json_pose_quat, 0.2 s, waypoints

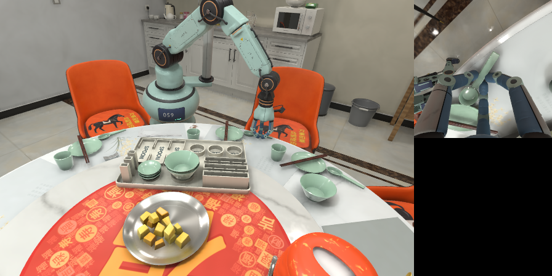R 339 404 16, 0 0 -100, 94 -33 0, 13, tips 0 -18 147, 9 8 145, -11 8 145. Base. Camera 1200 28 569, -83 12 -54, 13 99 2
{"arm": {"position": [0.339, 0.404, 0.016], "rotation": [0.001, -0.817, -0.577, -0.002], "gripper": 0.013, "thumb": [0.000, -0.018, 0.147], "index": [0.009, 0.008, 0.145], "middle": [-0.011, 0.008, 0.145]}, "base": [0.000, 0.000, 0.000]}

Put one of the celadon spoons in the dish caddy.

{"arm": {"position": [0.339, 0.404, 0.018], "gripper": 0.000, "thumb": [0.000, -0.010, 0.143], "index": [0.002, 0.002, 0.140], "middle": [-0.003, 0.002, 0.141]}}
